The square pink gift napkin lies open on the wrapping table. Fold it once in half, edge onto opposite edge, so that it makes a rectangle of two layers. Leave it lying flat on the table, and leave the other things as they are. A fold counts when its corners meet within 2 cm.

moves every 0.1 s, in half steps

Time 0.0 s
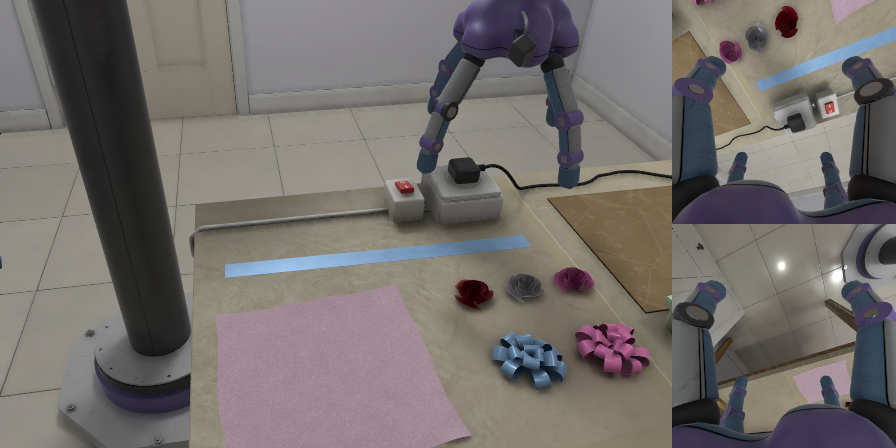C536 R406573325500600500584500555195t500390679i609500679m500609679r391500679 L548584413500600500416500445195t500610679i610500679m500390679r390500679

Lt500499500i499500500m500501500r501500500
L495502496500502500500t500488500i488500500m500512500r512500500
L488506490500504500500i488500500m500512500r512500500
L480510483500504500500t500490500i489500500m500511500r511500500
L477510481500506500500t500494500i489500500m500511500r511500500
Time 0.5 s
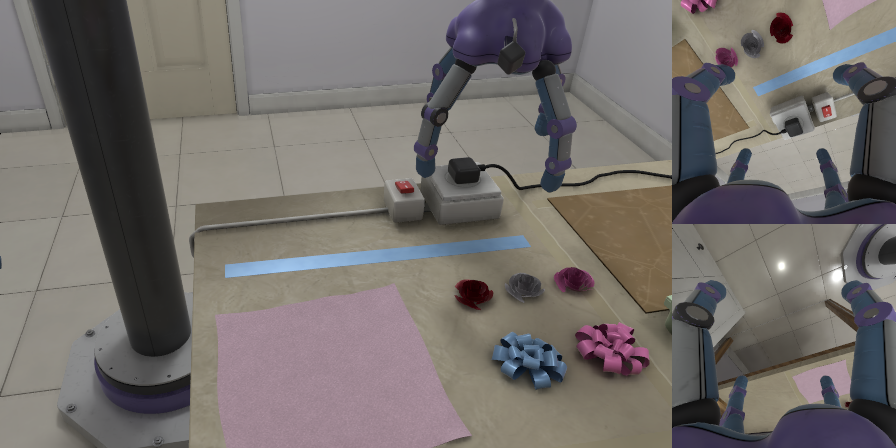C536 R406573325500600500584500555195t500390679i609500679m500609679r391500679 L545585411500600500415500447173t500597679i596500679m500404679r404500679

L473512477500508500500t500495500i489500500m500511500r511500500
L468516473500510500500t500495500i489500500m500511500r511500500
L462518468500512500500t500493500i489500500m500511500r511500500
L459520465500512500500t500492500i489500500m500511500r511500500
L456522462500512500500t500492500i489500500m500511500r511500500
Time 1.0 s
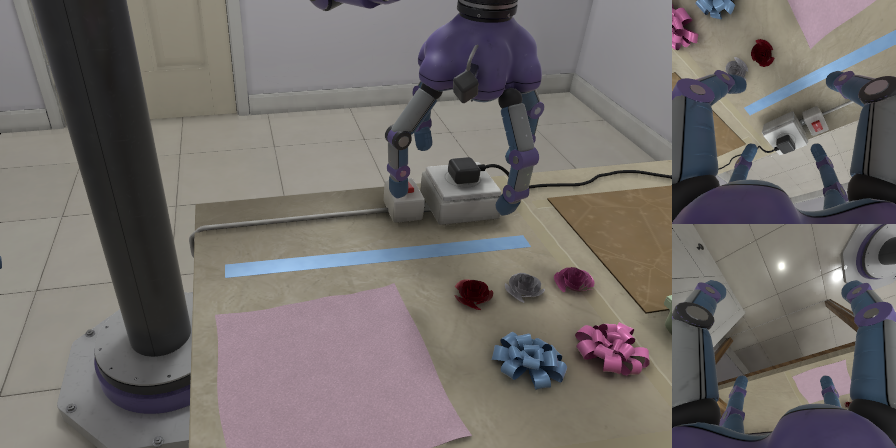C536 R406573325500600500584500555195t500390679i609500679m500609679r391500679 L535590403500600500410500456145t500586679i579500679m500421679r421500679

L453526460500514500500t500492500i489500500m500511500r511500500
L453526460498514499500t500491500i488500500m500512500r512500500
L454526461498514499500t500491500i488500500m500512500r512500500
L459524465500512500500t500491500i488500500m500512500r512500500
L463522469500510500500t500491500i488500500m500512500r512500500
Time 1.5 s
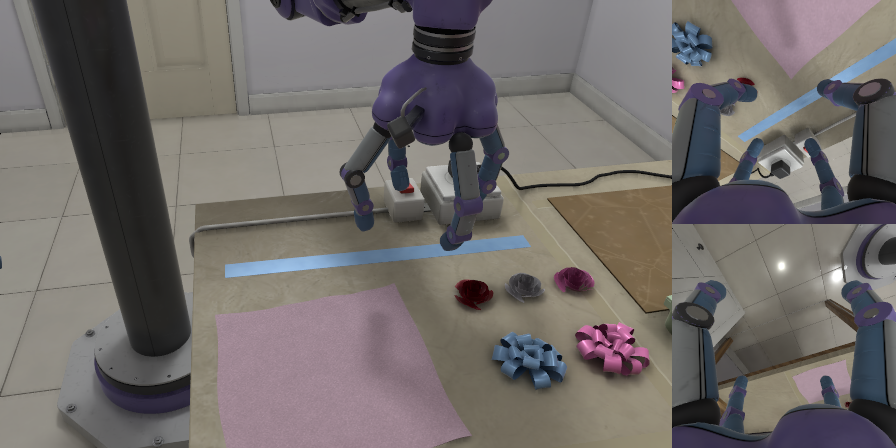C536 R406573325500600500584500555195t500390679i609500679m500609679r391500679 L523597393500600501405500468114t500572679i561500679m500439679r439500679

L468522473498510499500t500489500i488500500m500512500r512500500
L473522480498508499500t500488500i487500500m500513500r513500500
L480520483500506500500t500488500i487500500m500513500r513500500
L488520490500506500500t500487500i487500500m500513500r513500500
L492514494t500487500i487500500m500513500r513500500
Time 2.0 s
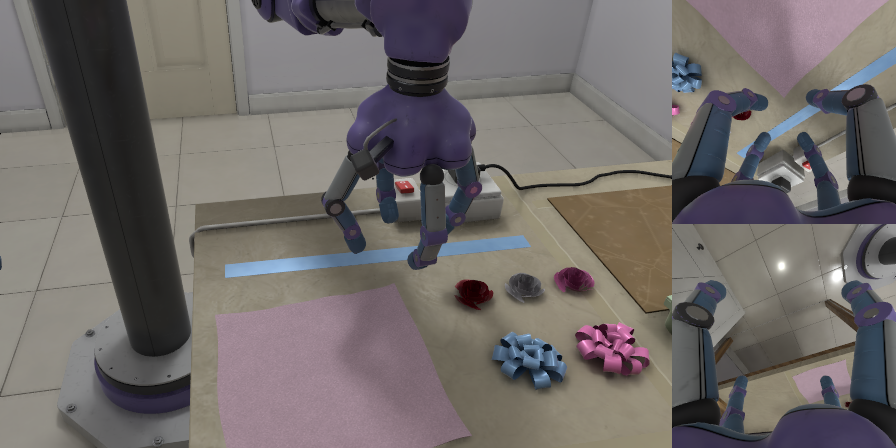C536 R406573325500600500584500555195t500390679i609500679m500609679r391500679 L518602388500600501403500474075t500553679i542500679m500458679r458500679

Lt500487500i487500500m500513500r513500500
L498502499t500487499i494500499m500506499r506500499
Lt500487499i493500499m500506499r507500499
Lt500487500m500504500
Lt500499499i494500498m500506498r506500498
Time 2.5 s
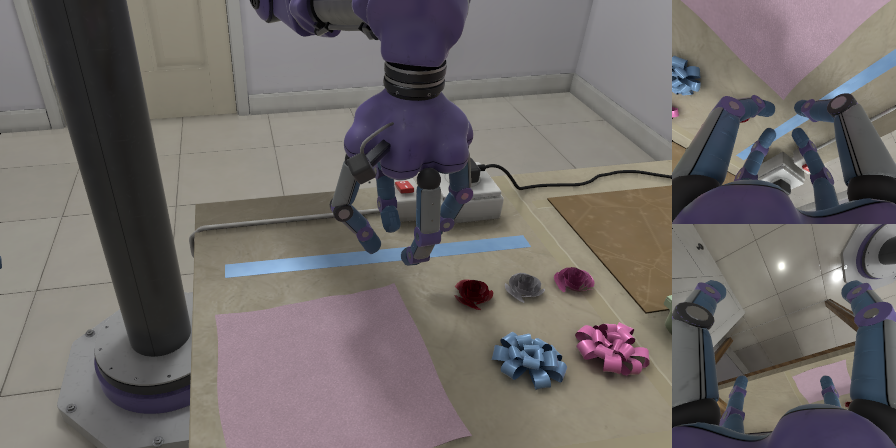C536 R406573325500600500584500555195t500390679i609500679m500609679r391500679 L518603388500600500403500474044t500533679i530500679m500469679r470500679

Lt500495497i487500495m500514495r513500495
Lt500498500i500500501m500501500r500500501
L500504497t500496500i499500500m500502500r501500500
L496512492t500492497i493500496m500507496r507500496
L492522488t500500501i504500501m500496501r496500501
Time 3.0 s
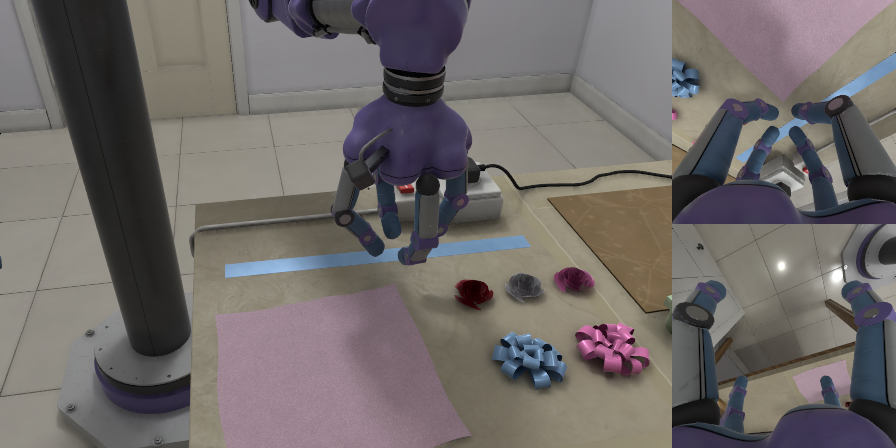C536 R406573325500600500584500555195t500390679i609500679m500609679r391500679 L517605387500600500403500474028t500527676i522500675m500479675r478500675

L492528485t500501501i501500501m500499501r499500501
L493530484t500499500i498500500m500502500r502500500
L493532486t500501501i504500502m500495502r496500502
L495530490497502500500
L495524496
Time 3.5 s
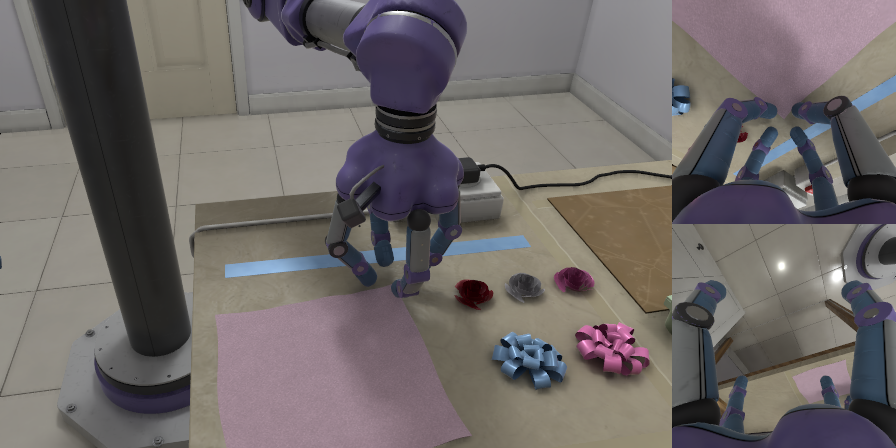C536 R406573325500600500584500555195t500390679i609500679m500609679r391500679 L515613383500600500403500475038t500529678i528500678m500472678r472500678

L498512499
L500504500500500500500
hold
L500500500
hold
L500502500
L500504500
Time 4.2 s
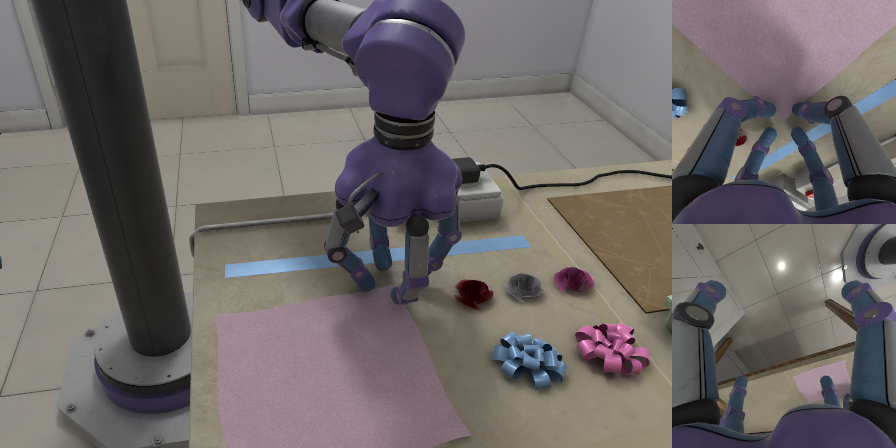C536 R406573325500600500584500555195t500390679i609500679m500609679r391500679 L515614383500600500403500475040t500530679i529500679m500470679r471500679

L500506500
hold
L500504500
hold
L500504500
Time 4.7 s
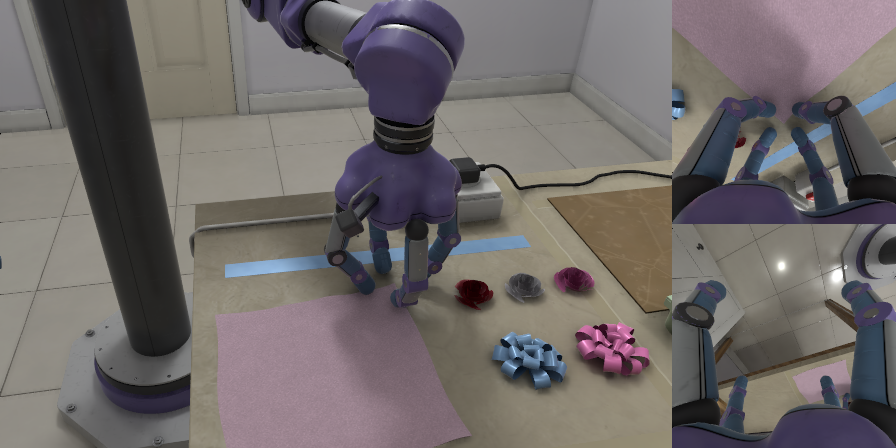C536 R406573325500600500584500555195t500390679i609500679m500609679r391500679 L515615383500600500403500475040t500530679i529500679m500470679r471500679

L500504500
hold
L500504500t500497500i497500500m500503500r503500500
Lt500495500i495500500m500505500r505500500
L497506497
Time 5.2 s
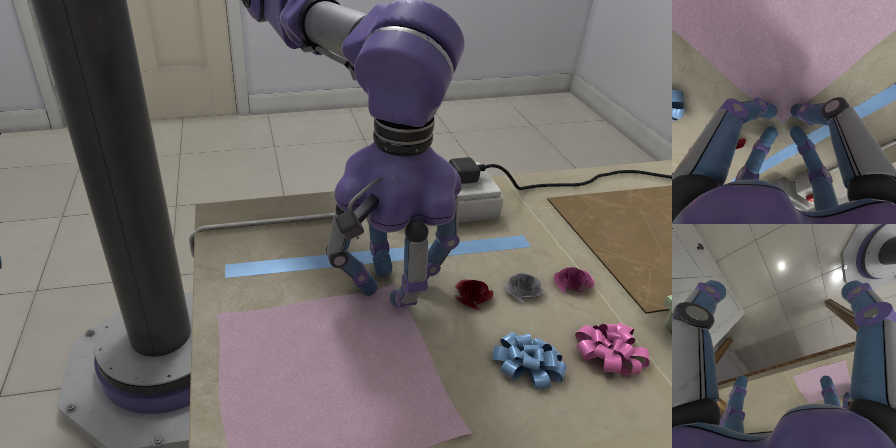C536 R406573325500600500584500555195t500390679i609500679m500609679r391500679 L515615383500600500403500475033t500526679i526500679m500473679r474500679

L497506495t500495500i495500500m500505500r505500500
L497506495t500496500i496500500m500505500r505500500
L498506496t500496500i496500500m500505500r505500500
L495506496t500496500i496500500m500505500r505500500
L495506496t500496500i496500500m500505500r505500500
